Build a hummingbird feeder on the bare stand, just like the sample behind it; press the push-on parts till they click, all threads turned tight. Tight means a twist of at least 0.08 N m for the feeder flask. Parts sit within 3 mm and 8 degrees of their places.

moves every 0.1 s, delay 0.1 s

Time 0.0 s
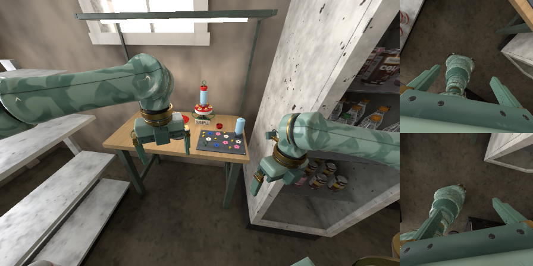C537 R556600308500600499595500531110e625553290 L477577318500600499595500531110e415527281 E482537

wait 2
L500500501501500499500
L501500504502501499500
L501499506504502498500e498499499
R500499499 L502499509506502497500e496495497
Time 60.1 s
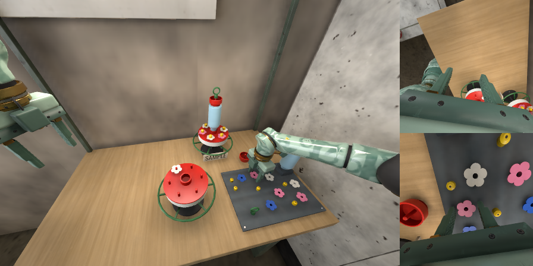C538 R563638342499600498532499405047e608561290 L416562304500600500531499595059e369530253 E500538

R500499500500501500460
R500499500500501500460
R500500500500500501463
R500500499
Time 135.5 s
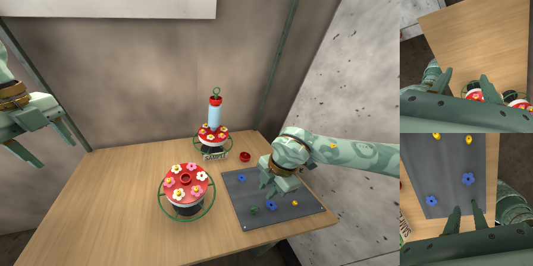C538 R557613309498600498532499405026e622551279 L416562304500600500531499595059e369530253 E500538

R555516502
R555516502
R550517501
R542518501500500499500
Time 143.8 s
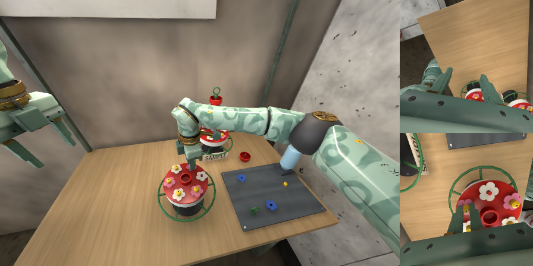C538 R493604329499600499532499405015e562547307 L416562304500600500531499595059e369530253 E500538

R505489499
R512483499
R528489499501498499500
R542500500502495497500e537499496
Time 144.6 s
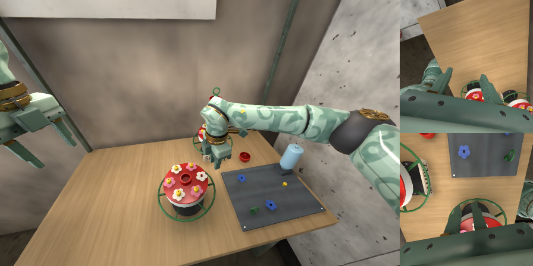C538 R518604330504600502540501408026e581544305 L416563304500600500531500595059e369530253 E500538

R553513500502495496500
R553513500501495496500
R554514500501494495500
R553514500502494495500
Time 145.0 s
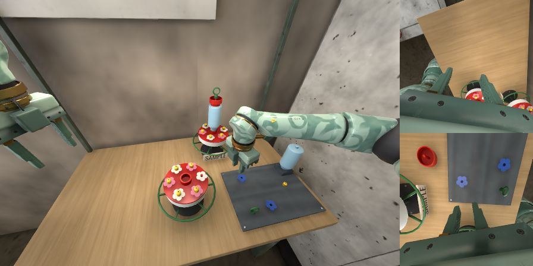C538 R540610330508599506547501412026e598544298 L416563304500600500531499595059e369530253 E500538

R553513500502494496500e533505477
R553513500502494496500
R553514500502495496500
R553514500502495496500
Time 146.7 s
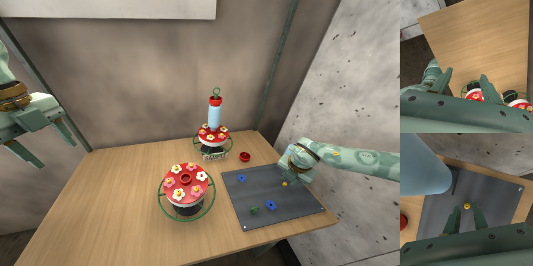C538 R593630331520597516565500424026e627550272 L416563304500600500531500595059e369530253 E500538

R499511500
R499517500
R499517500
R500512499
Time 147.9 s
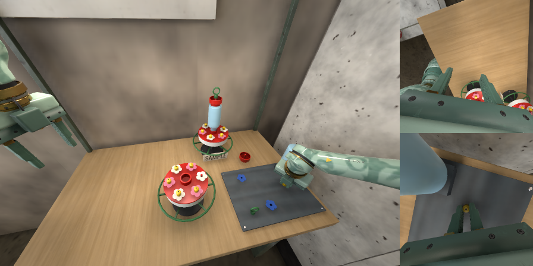C538 R593638331520597516565500424014e626554274 L416563304500600500531499595059e369530253 E500538

R494481499
R484472498500501500500
R469471496500503500500
R457474494500503500500
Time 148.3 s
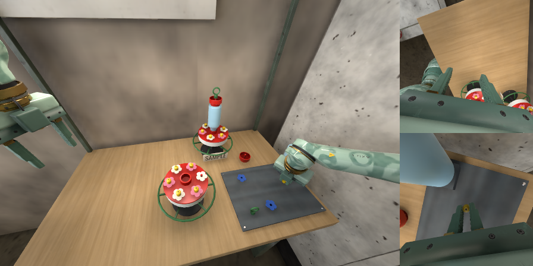C538 R588629331520597517565500424014e626551274 L416563304500600500531500595059e369530254 E500538

R451477494500503500500
R448478494500503500500
R448479494500504500500
R448479493500504500500
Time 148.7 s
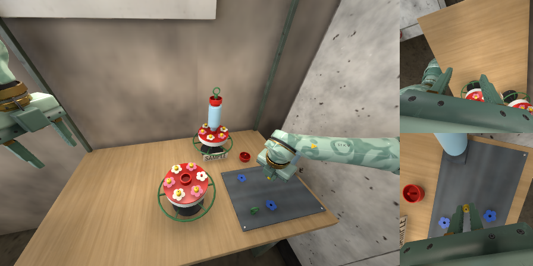C538 R568619328521597516561500421014e618547283 L416563304500600500531500595059e369530253 E500538

R448479494500503500500
R448479494500503500500
R448479493500504500500
R448479493500503501500
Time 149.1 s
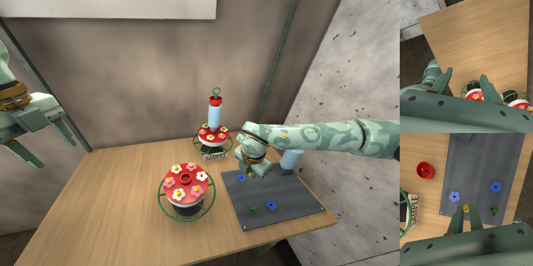C538 R546611325522596515557500418014e604543295 L416563304500600500531500595059e369530253 E500538

R449479493500503501500
R449478494500503501500
R449479493500503500500
R451481493500503500500
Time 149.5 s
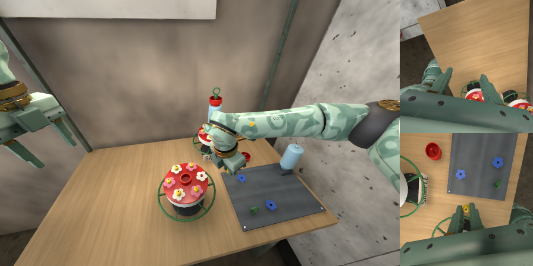C538 R524602322522597513553499415014e585539303 L416563304500600500531500595059e369530253 E500538

R454483494500503501500
R463490495500502501500
R475499497e476503502
R486504498500501500500e485509502
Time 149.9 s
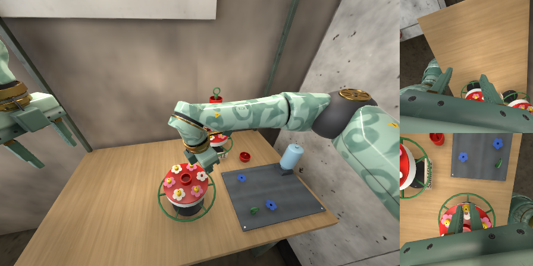C538 R507596320523597512549499413014e567535306 L416563304500600500531500595059e370530253 E500538

R494503499e494506501
Re499501500
hold
hold
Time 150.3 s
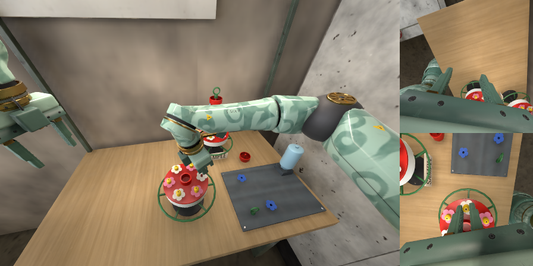C538 R504597319523597512549499413014e563537306 L416563304500600500531499595059e369530253 E500538

R498504499
R496508498
R496510498
R498508498
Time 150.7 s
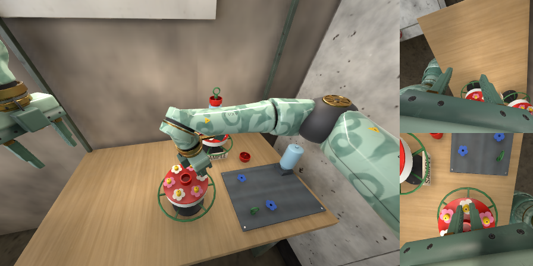C538 R503599319523597512549499413014e562538307 L416563304500600500531500595059e369530253 E500538

R500507499
R502506500
R501506501
R501506500
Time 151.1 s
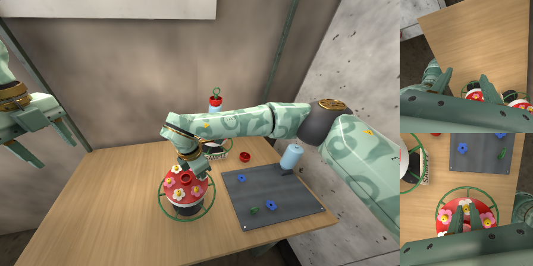C538 R503602319523597512549499413014e561540307 L416563304500600500531499595059e369530254 E500538

R501506500500500500500
hold
hold
R501504500
R501507500
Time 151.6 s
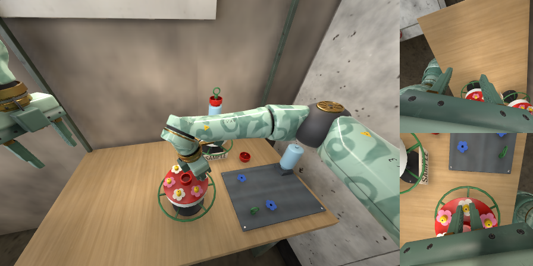C538 R503604319523597512549499413014e562541307 L416563304500600500531499595059e369530253 E500538

R501510500
R501512501
R501512501
R501511501
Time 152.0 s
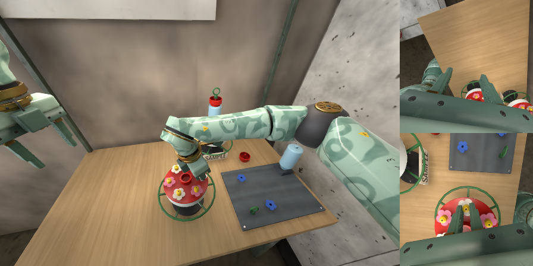C538 R503604320523596512549500413014e561542308 L416563305500600501531499595059e369530254 E500538

R501508500
R501504500
R501501500
R501499499
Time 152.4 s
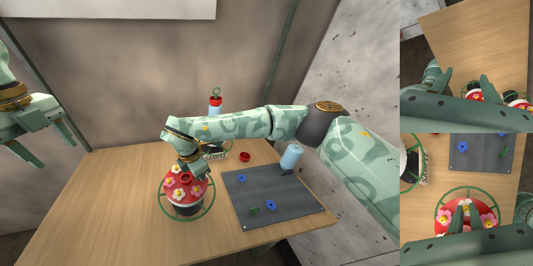C538 R503604319523597512549499413014e561541307 L416563304500600500531500595059e369530254 E500538

R501498499
hold
hold
R501499499500500500510
R502499499500500500509
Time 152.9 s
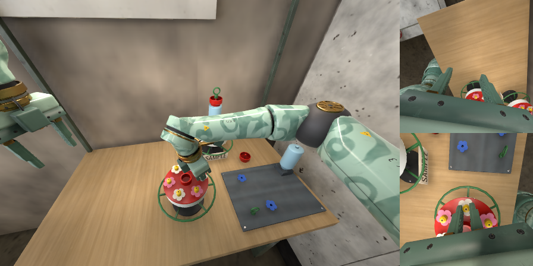C538 R503604319523597512549499413014e561541307 L416563304500600500531499595059e369530253 E500538

R509492498
R518484497500500500540
R527476496499501501540
R530469495498502503534
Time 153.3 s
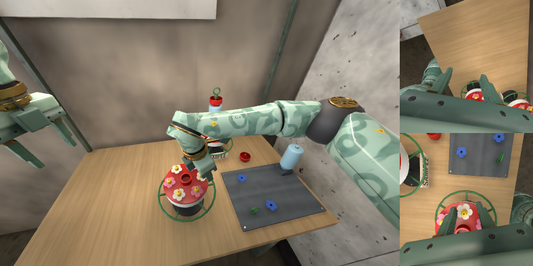C538 R508600318522597512549499413057e566539307 L416563304500600500531500595059e370530253 E500538

R523458497498503503500e529479493
R517452500498503503500e521476492
R524459507498503503500e526480490
R538473514498503503500
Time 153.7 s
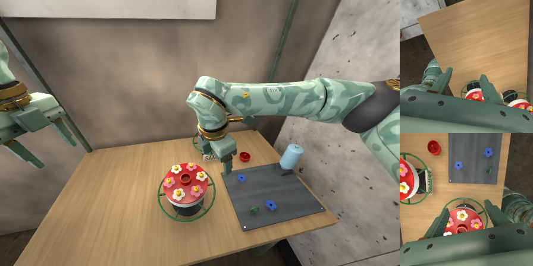C538 R518582318518598509546500411076e578530304 L416563304500600500531499595059e370530253 E500538

R548489518498502503500
R551500519499502503500
R552506519499503503500
R552507519498503503500
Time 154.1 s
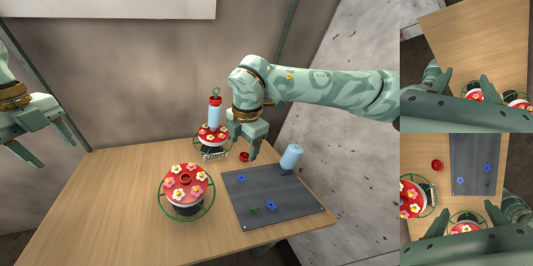C538 R537579326513599506542500409076e595528298 L416563304500600500531499595059e369530253 E500538

R552507518498503503500
R551507518499503503500
R551507519499502502500
R552507519499502502500
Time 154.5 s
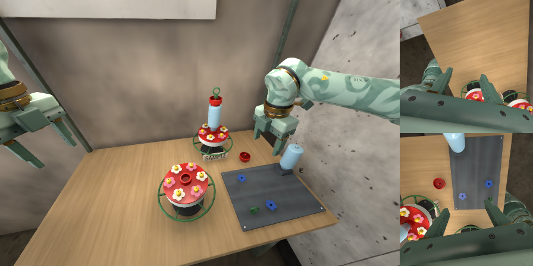C538 R559582334508600503539500408076e610531289 L416563304500600500531499595059e369530253 E500538

R551507519499503503500
R551507519499503503500
R551507519499503503500
R550507518498502503500
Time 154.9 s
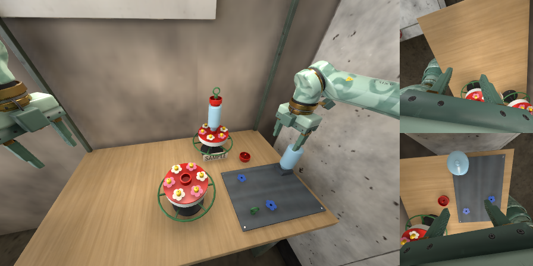C538 R580585343503600501535500406076e618533283 L416563304500600500531499595059e369530253 E500538

R546509517499502502500
R539511515499502502500
R526516510
R513519505500501501500
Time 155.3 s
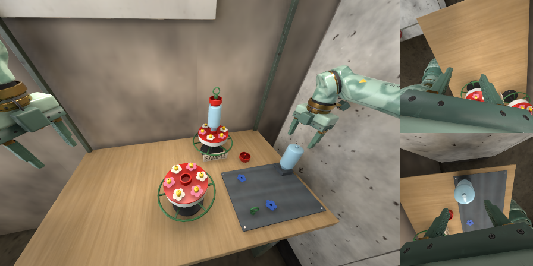C538 R599590350499600498532499405076e619536281 L416563304500600501531499595059e369530253 E500538

R504513501
hold
hold
hold
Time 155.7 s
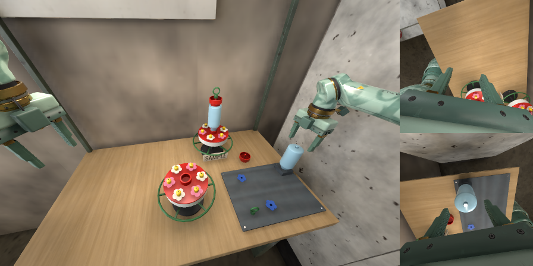C538 R601595351498600498532499405076e620538282 L416563304500600500531499595059e369530253 E500538

hold
hold
R499499500
hold
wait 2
